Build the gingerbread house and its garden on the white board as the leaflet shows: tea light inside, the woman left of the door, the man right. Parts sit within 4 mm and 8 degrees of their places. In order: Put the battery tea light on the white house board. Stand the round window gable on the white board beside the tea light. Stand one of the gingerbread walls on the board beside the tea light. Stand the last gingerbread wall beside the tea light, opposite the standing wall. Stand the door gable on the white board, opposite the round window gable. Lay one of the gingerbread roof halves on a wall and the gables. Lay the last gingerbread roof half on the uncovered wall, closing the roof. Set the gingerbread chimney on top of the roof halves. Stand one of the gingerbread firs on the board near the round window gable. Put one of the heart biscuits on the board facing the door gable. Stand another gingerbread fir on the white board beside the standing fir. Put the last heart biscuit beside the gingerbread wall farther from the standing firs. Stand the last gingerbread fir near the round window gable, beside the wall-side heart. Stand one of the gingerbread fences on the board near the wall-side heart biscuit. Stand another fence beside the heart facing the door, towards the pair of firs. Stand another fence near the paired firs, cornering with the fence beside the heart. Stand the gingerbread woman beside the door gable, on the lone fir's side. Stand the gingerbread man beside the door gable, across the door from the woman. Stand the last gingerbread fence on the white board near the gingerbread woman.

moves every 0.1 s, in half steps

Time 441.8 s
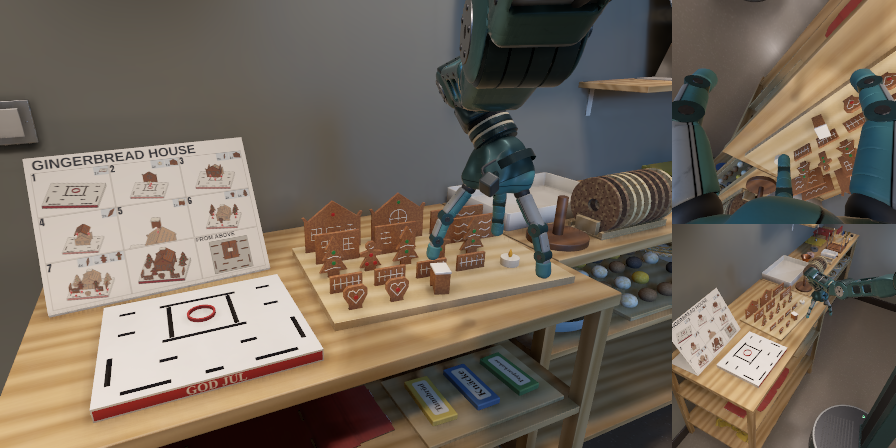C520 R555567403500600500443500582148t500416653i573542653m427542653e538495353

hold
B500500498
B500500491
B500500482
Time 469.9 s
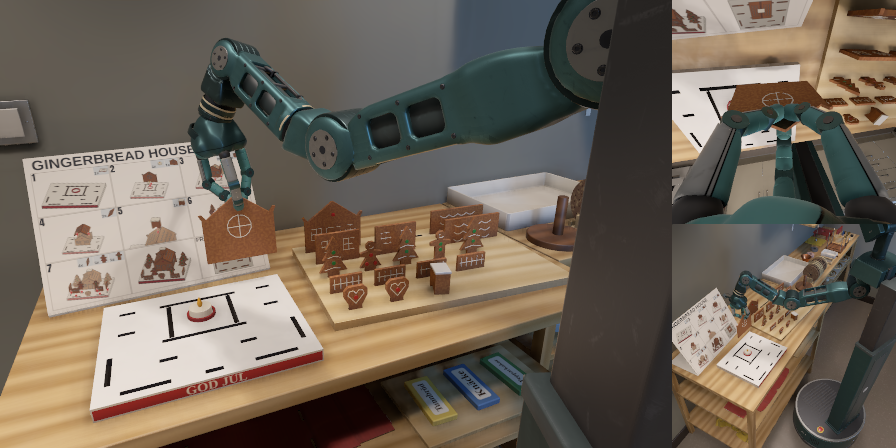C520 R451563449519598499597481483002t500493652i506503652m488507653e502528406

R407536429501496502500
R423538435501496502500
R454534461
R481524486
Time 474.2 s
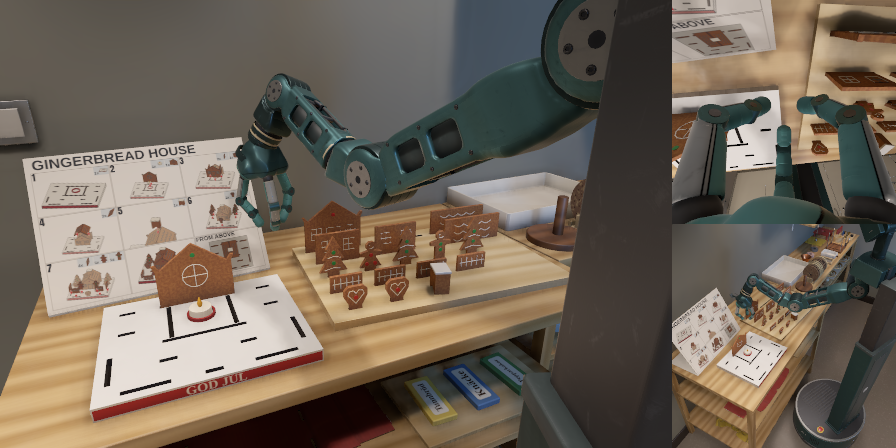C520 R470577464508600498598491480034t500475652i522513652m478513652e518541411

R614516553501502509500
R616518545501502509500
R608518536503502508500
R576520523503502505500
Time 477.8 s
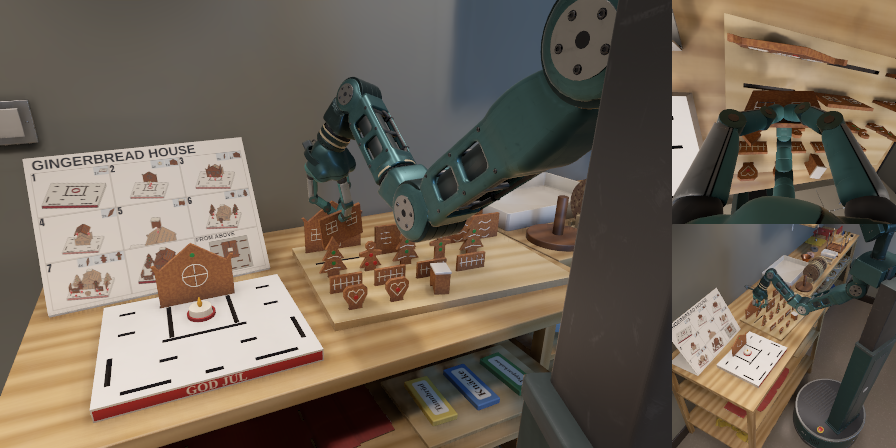C520 R500577474515595526599485500003t500492650i506503651m487508652e533555409

R506464480547456463500
R507460481547456463500
R507458481549456462500
R507454481549458462500
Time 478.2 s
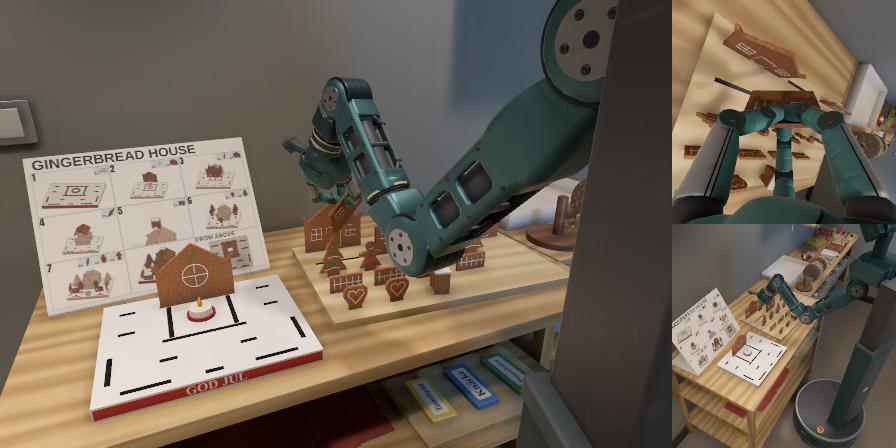C520 R502567471523573565587455520003t500492650i506503651m487508652e530563397

R507452477548458460500
R499448477546456457500
R492448477544456453500
R483448473540454451500
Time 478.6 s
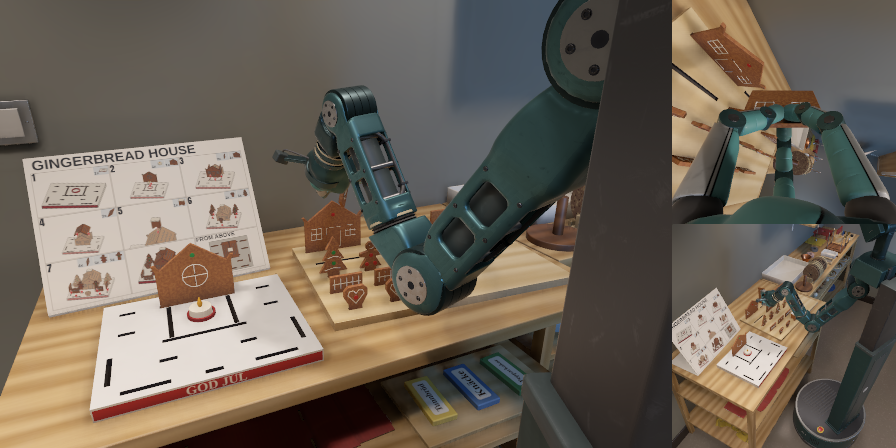C520 R502555467514539591561424523003t500492650i506503651m487508652e532570386

R473452472536454449500
R464458469532452446500
R457462466529452446500
R453470463526452443500
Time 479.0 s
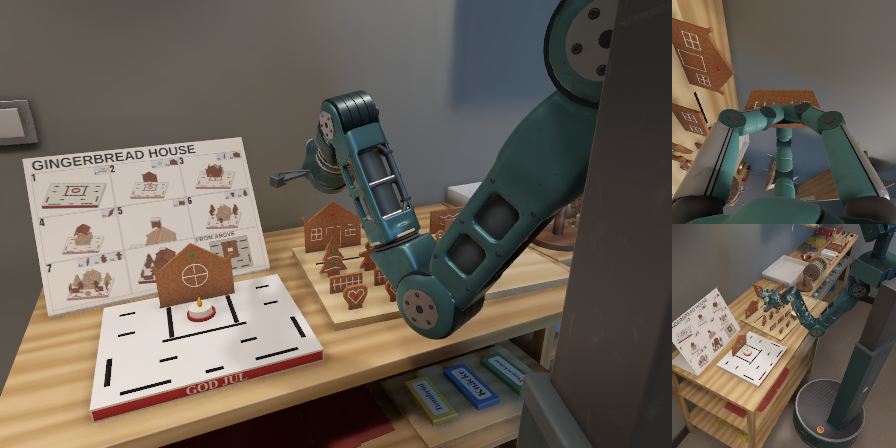C520 R494545460489514598520403516003t500492650i506503651m487508652e532573379

R451478460525454442500
R447486458522454441500
R445494454519452440500
R448504452518454439500
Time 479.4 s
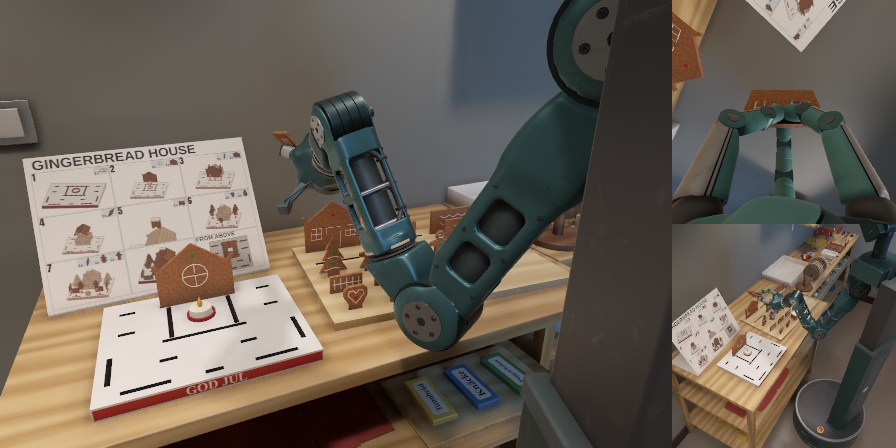C520 R482542451460509591474403498003t500492650i506503651m487508652e530574375

R450512451518454439500
R452520450515454438500
R455526448511456436500
R460536448509456435500
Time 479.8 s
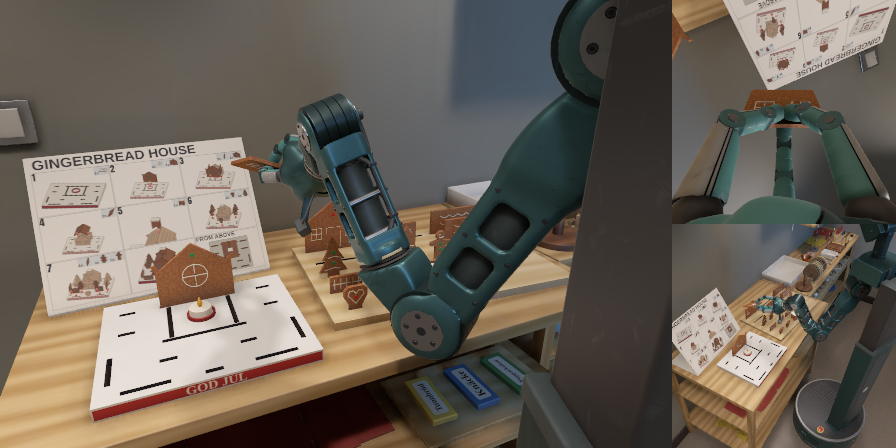C520 R472546439438523575439426472003t500492650i506503651m487508652e528574371

R462542448509456435500
R465548449506456435500
R468552449503458434500
R470556453501460435500
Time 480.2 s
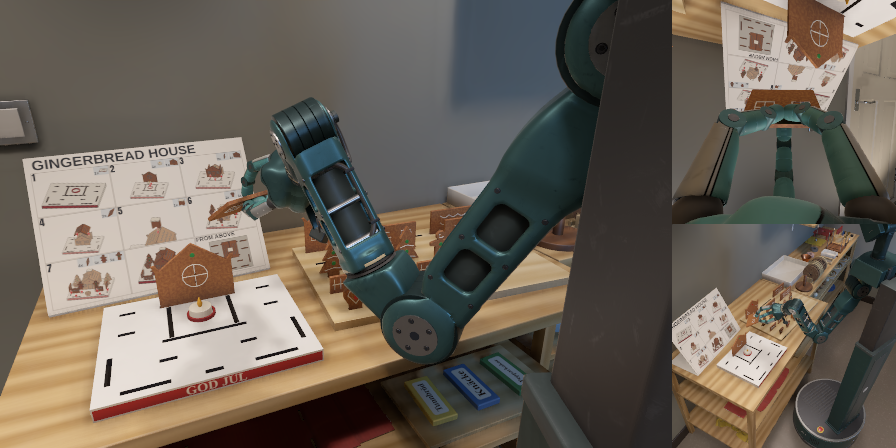C520 R464557427435551556424462447003t500492650i506503651m487508652e525574368

R471560454499460435500
R471558459496458434500
R472554463494458435500
R475550476491456437500
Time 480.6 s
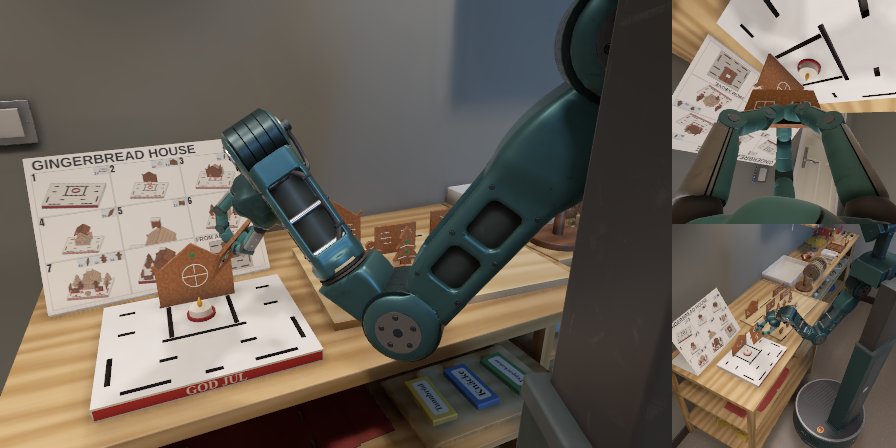C520 R459570418453580537434497425003t500492650i506503651m487508652e518571367

R476542489487456442500
R479530511481454448500
R480522532475452454500
R485516547472454463500
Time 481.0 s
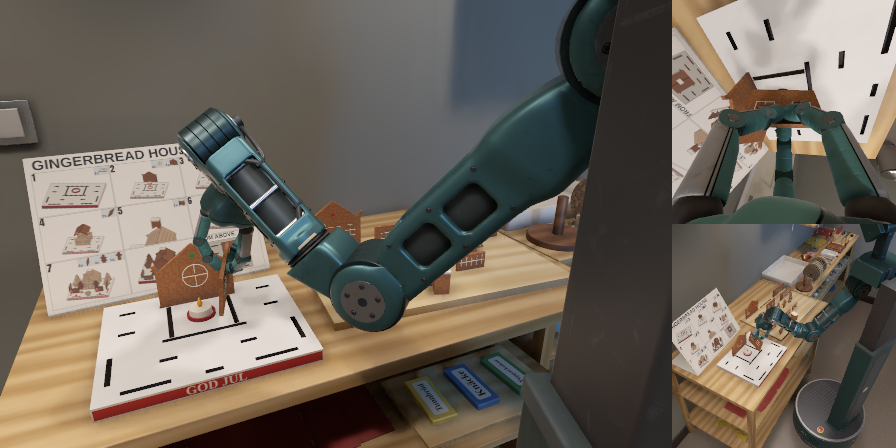C520 R455578419480597514465507406003t500492650i506503651m487508652e509563373

R492512550471460473500
R498514537481474486500
R501516516492490495500
R501514502
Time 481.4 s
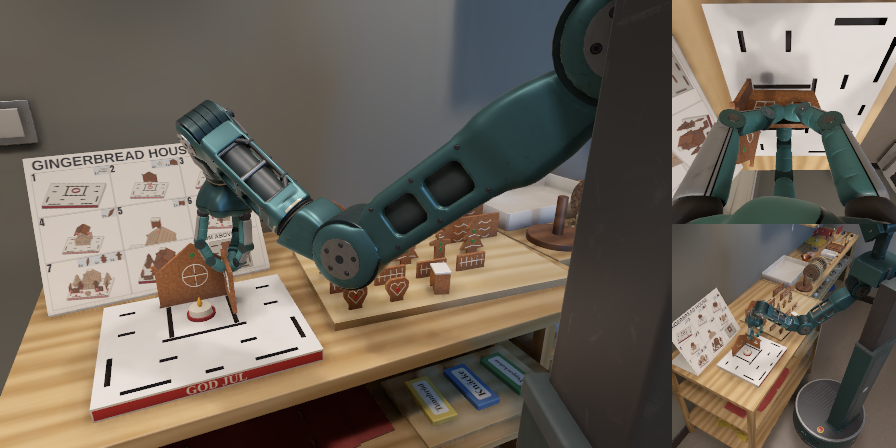C520 R454582426493600497485496401003t500492650i506503651m487508652e505556382

R502510499500500500500
R500506500
hold
hold
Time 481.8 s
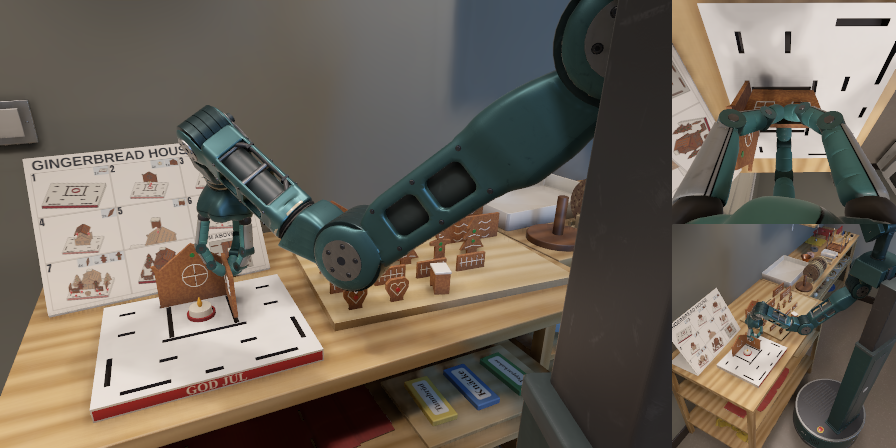C520 R454583426493600497485496401003t500492650i506503651m487508652e506556382

hold
hold
R500502500501498502500
R499504503
